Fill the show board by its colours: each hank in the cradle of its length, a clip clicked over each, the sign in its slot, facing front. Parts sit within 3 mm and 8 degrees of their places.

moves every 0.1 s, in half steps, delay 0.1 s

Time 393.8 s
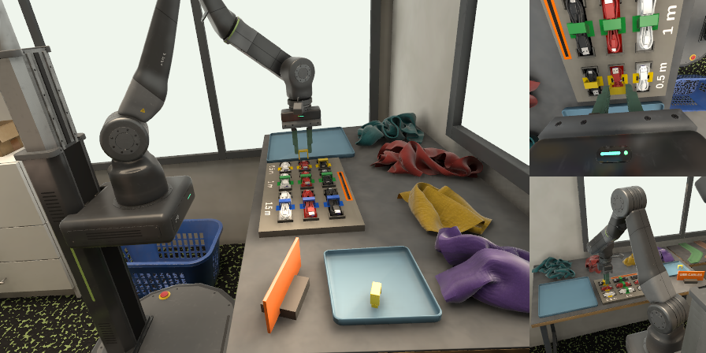C524 R516587490500600500400500505028e452461486

R498522499
R498520499
R498518499
R498514499
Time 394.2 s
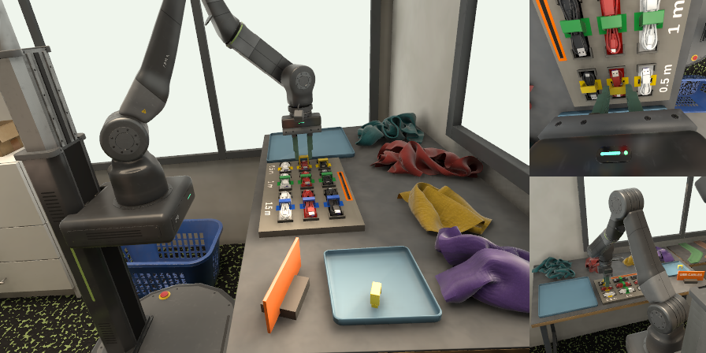C524 R516592490499600500400499505028e455463487

R498512499
R498510499
hold
R498500499
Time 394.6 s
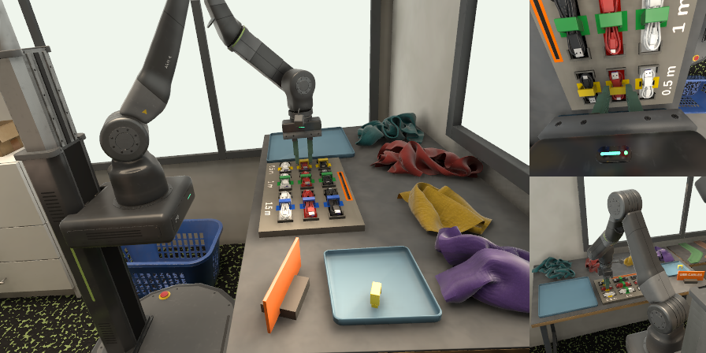C524 R516595490499600500400499506028e457465488

hold
hold
R498508499
R498516499
R498522499
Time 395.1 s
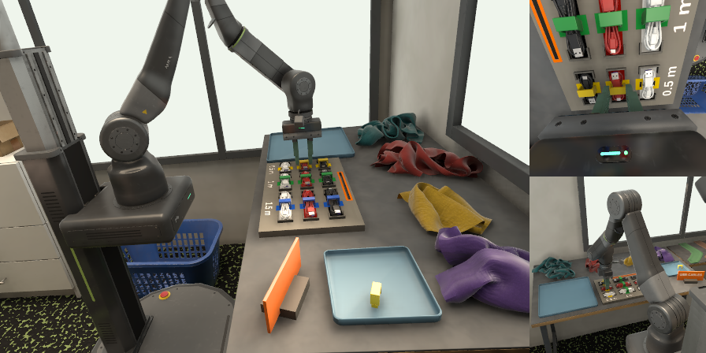C524 R516596490500600500400500505028e458465488

R498530499
hold
R498530499500500500500
hold
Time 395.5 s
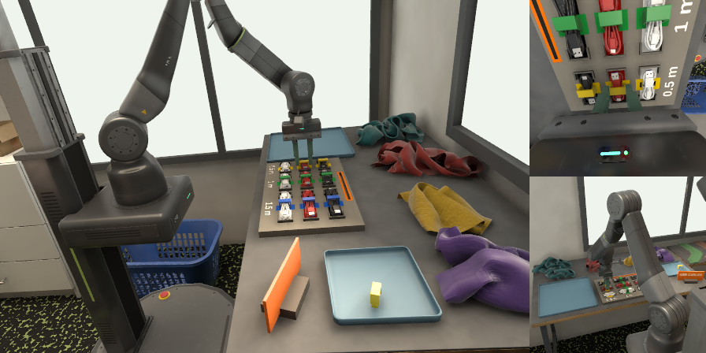C524 R516596490500600500400500505028e458465488

hold
R498520499
R498512499
R498504499
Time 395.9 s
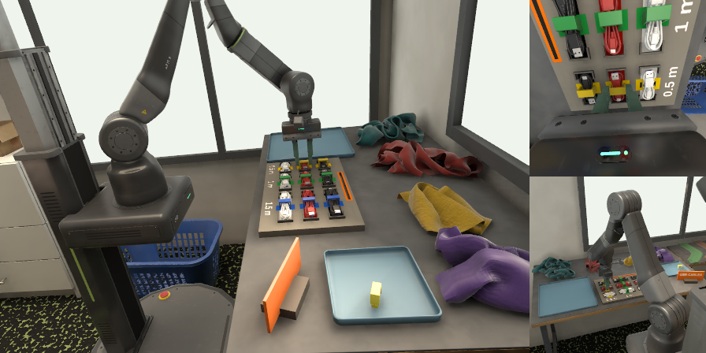C524 R516596490501600500400501505028e458465488

R498500499
R498498499
hold
R498496499
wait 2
R498496499500500500511
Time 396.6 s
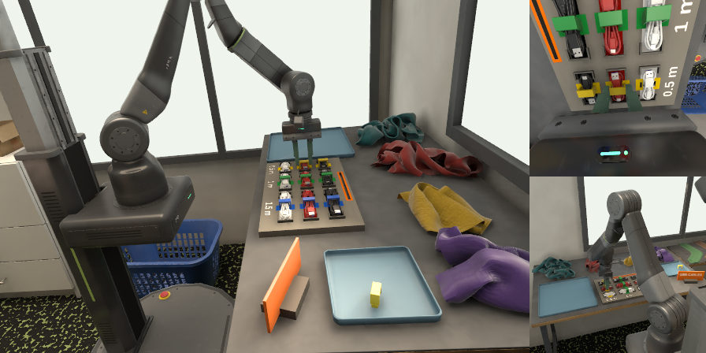C524 R516596490500600500400500505028e457465488

hold
hold
hold
hold
hold
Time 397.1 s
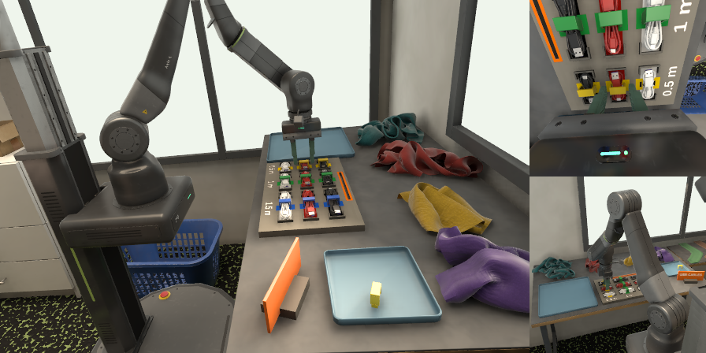C524 R516596491500600500400500505039e457465488

R499494497
R497480497
R498468489500496500500
R500462472500490500500
R506466444500482500500
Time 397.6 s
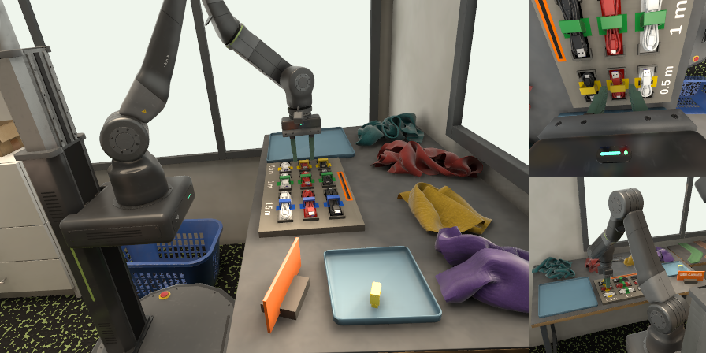C524 R515593490500600500400500505039e455463487

R507478417500478500500
R509488399500476500500
R510496393500474500500
R508500390500472500500
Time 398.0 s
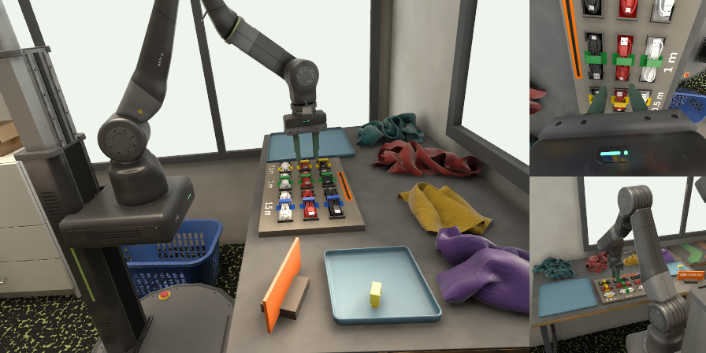C524 R517587476500600500400500491039e454461478

R508500390498472499500
R510498391498474499500
R510498393498474499500
R508500392499474502500
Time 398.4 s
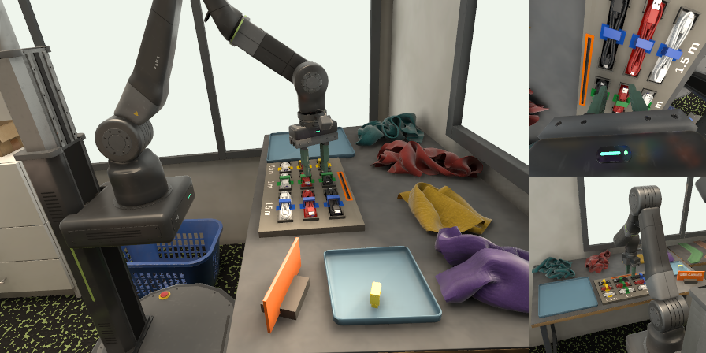C524 R520587452500600500405500470039e457462466

R508500392499474502500
R510498391498474499500
R510498391498474499500
R510498393498474499500
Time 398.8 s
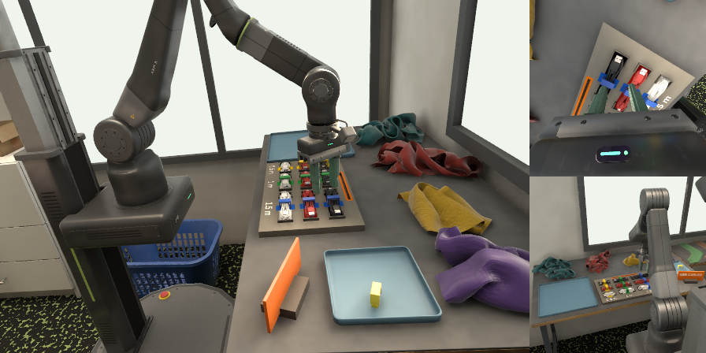C524 R522587424500600500414500450039e460466454

R510500393500474500500
R510498393500474500500
R512498393498474499500
R510498393498474499500
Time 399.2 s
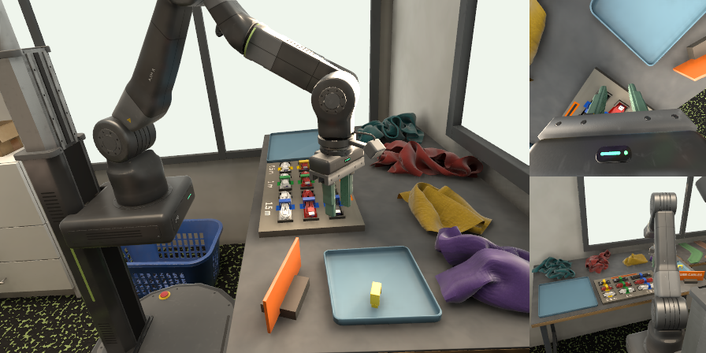C524 R525587400500600501425500433039e464472441

R510500393498474499500
R509500395498474499500
R509500401500474500500
R507500411500474500500
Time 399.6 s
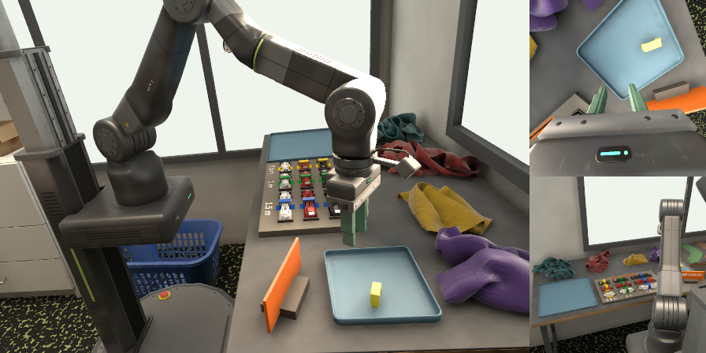C524 R527587376500600500441500420039e467481428

R507502424498476499500
R505502440498480499500
R503500458498484499500
R503500475498490499500
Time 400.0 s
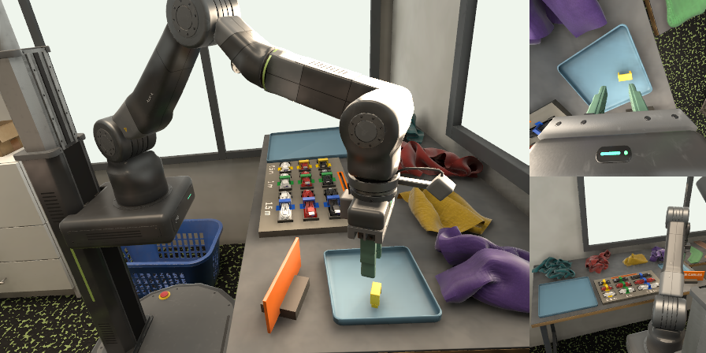C524 R529588358500600500456500410039e470490418

R500500489500496500500
R500498496500498500500
hold
hold
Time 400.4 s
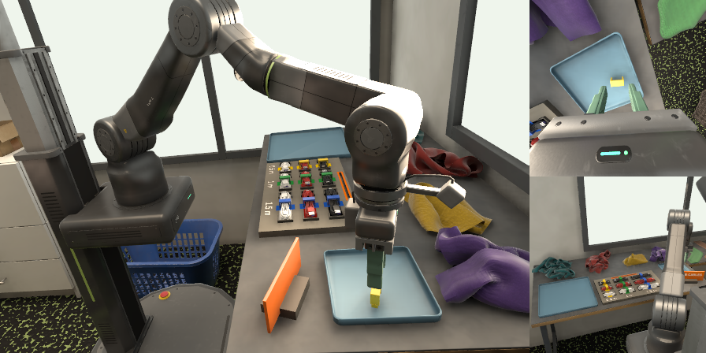C524 R530588354500600500461500408039e471493416

hold
hold
R499498504
R498498506
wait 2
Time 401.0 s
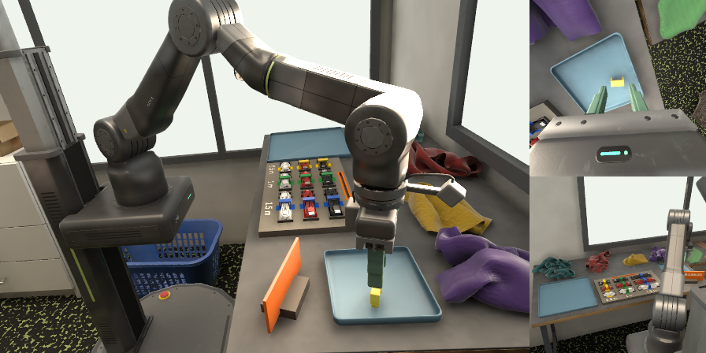C524 R530588354500600500461500408039e471492416

hold
R499504504
R497512503
R497522503
R497528503
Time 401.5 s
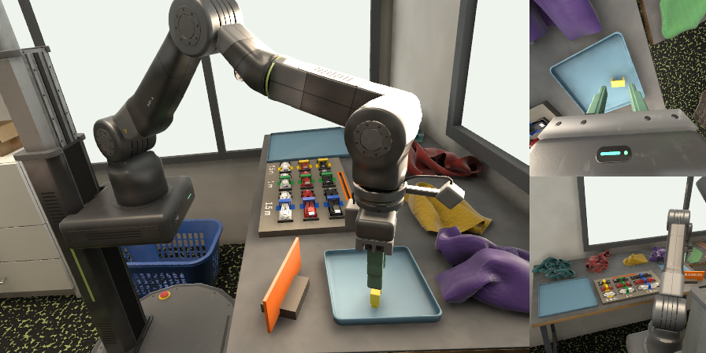C524 R530589355500600500461500408039e471493416

R499530504
R499528502500498500461
R497516501
R497504501
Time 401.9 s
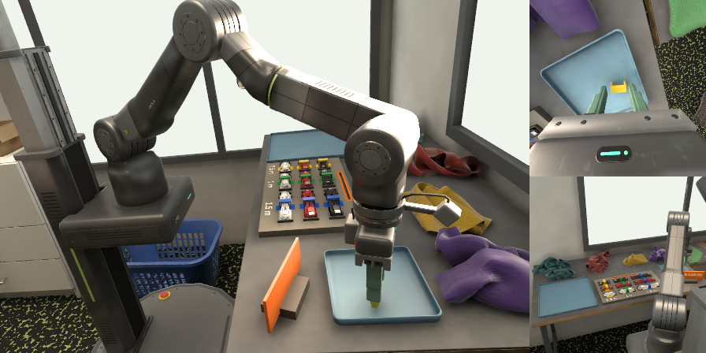C524 R529595355500600500461500408039e472496415

hold
R499498502
hold
hold
hold
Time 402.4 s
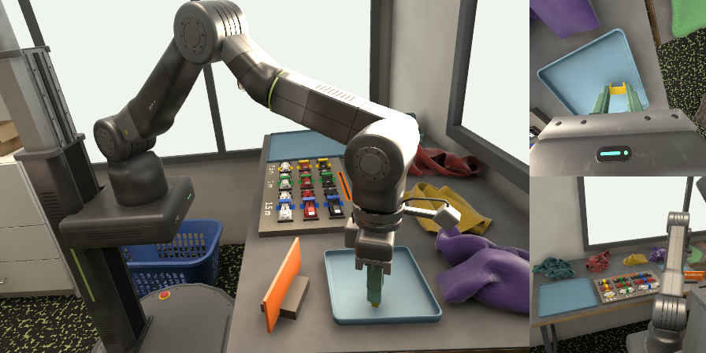C524 R529597355500600500462500408028e473496415

hold
R497484501
R499468504
R497452509500504500500
R494448521500508500500
R488458549500514500500
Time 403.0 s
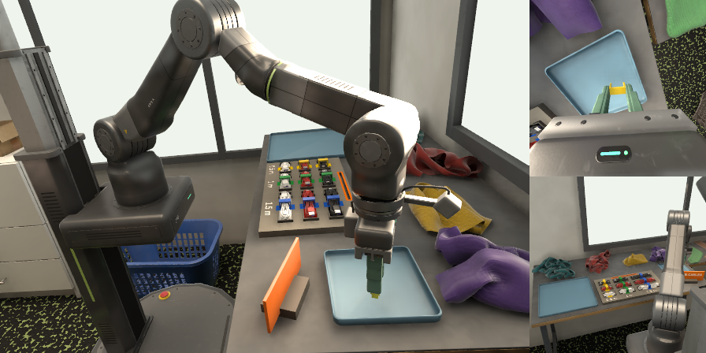C524 R529593355500600500461500408028e471493416

R482472577500520500500
R480486595500524500500
R477494602500526500500
R477498604500526500500
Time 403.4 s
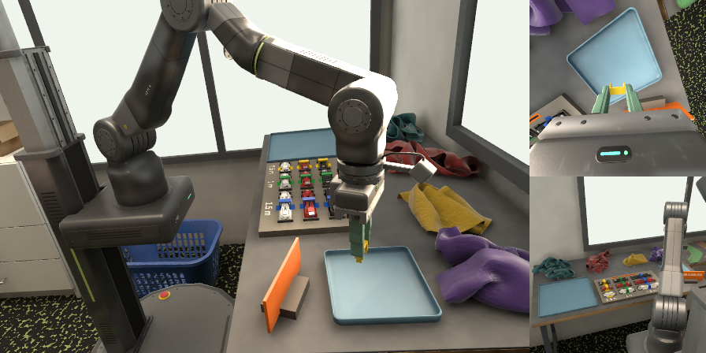C524 R526585370500600500448500415028e467481426

R477498604500524500500
R477498604500524500500
R477498604502526501500
R477498604502526501500
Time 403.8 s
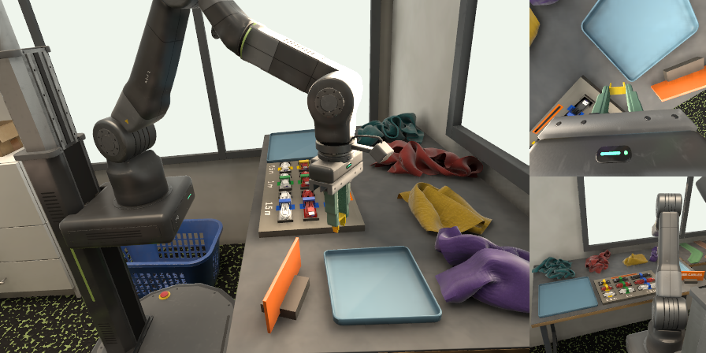C524 R522585390500600499434500425028e462471439

R478498605500524500500
R478498605500524500500
R477498604501526498500
R477498602503526499500
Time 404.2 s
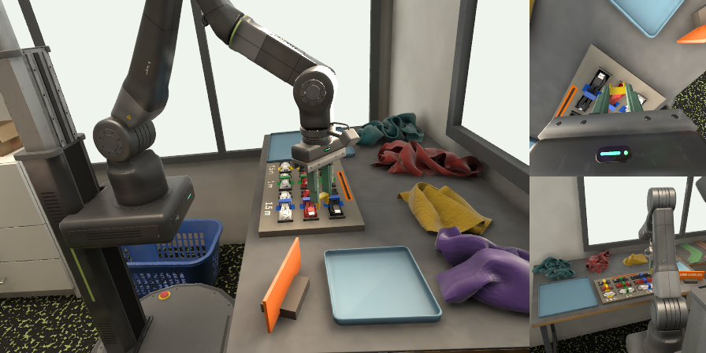C524 R517585414500600499421499439028e457464451

R477498602502524501500
R477500602500524500500
R477500604500524500500
R477498604502526501500
